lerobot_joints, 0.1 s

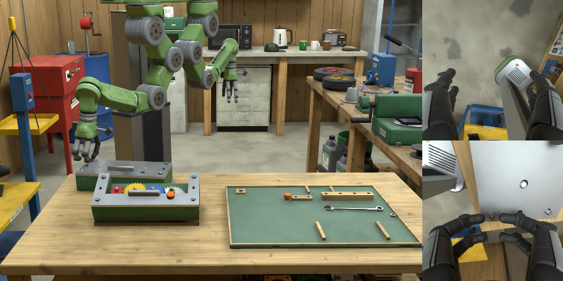R joints 94 -45 70 86 121 138 98, 32 -492 931, -12 -5 -99, 39 -92 0, 21, tips 18 -19 130, 18 18 130, -18 18 131, -18 -18 130. L joints 92 -50 78 89 72 -162 111, 69 468 978, 0 0 -100, 66 -76 0, 126, tips 18 74 147, 18 -74 147, -18 -74 147, -18 74 147. Torso joints 775. Base. Camera 1211 -1559 1498, -50 81 -31, 85 53 0
{"right_j1.pos": 93.8, "right_j2.pos": -44.8, "right_j3.pos": 70.0, "right_j4.pos": 85.9, "right_j5.pos": 120.9, "right_j6.pos": 137.8, "right_j7.pos": 98.4, "right_grip.pos": 16, "right_thumb_x.pos": 18.3, "right_thumb_y.pos": -18.8, "right_thumb_z.pos": 130.5, "right_index_x.pos": 18.4, "right_index_y.pos": 17.9, "right_index_z.pos": 130.1, "right_middle_x.pos": -18.4, "right_middle_y.pos": 18.3, "right_middle_z.pos": 130.5, "right_ring_x.pos": -18.4, "right_ring_y.pos": -18.2, "right_ring_z.pos": 130.4, "left_j1.pos": 92.1, "left_j2.pos": -49.6, "left_j3.pos": 77.7, "left_j4.pos": 89.4, "left_j5.pos": 71.8, "left_j6.pos": -161.5, "left_j7.pos": 110.7, "left_grip.pos": 100, "left_thumb_x.pos": 18.4, "left_thumb_y.pos": 74.0, "left_thumb_z.pos": 146.6, "left_index_x.pos": 18.4, "left_index_y.pos": -74.1, "left_index_z.pos": 146.5, "left_middle_x.pos": -18.4, "left_middle_y.pos": -74.1, "left_middle_z.pos": 146.5, "left_ring_x.pos": -18.4, "left_ring_y.pos": 74.1, "left_ring_z.pos": 146.5, "t1.pos": 774.9, "forward.pos": 0.0, "left.pos": 0.0, "turn_left.pos": 0.0}

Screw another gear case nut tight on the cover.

{"right_j1.pos": 94.5, "right_j2.pos": -46.6, "right_j3.pos": 71.1, "right_j4.pos": 85.8, "right_j5.pos": 127.4, "right_j6.pos": 131.8, "right_j7.pos": 75.8, "right_grip.pos": 17, "right_thumb_x.pos": 18.3, "right_thumb_y.pos": -18.8, "right_thumb_z.pos": 130.5, "right_index_x.pos": 18.4, "right_index_y.pos": 17.9, "right_index_z.pos": 130.0, "right_middle_x.pos": -18.4, "right_middle_y.pos": 18.0, "right_middle_z.pos": 130.3, "right_ring_x.pos": -18.4, "right_ring_y.pos": -17.7, "right_ring_z.pos": 130.3, "left_j1.pos": 92.1, "left_j2.pos": -49.6, "left_j3.pos": 77.7, "left_j4.pos": 89.4, "left_j5.pos": 71.8, "left_j6.pos": -161.5, "left_j7.pos": 110.7, "left_grip.pos": 100, "left_thumb_x.pos": 18.4, "left_thumb_y.pos": 74.0, "left_thumb_z.pos": 146.6, "left_index_x.pos": 18.4, "left_index_y.pos": -74.1, "left_index_z.pos": 146.5, "left_middle_x.pos": -18.4, "left_middle_y.pos": -74.1, "left_middle_z.pos": 146.5, "left_ring_x.pos": -18.4, "left_ring_y.pos": 74.1, "left_ring_z.pos": 146.5, "t1.pos": 774.9, "forward.pos": -0.2, "left.pos": 0.0, "turn_left.pos": 0.0}
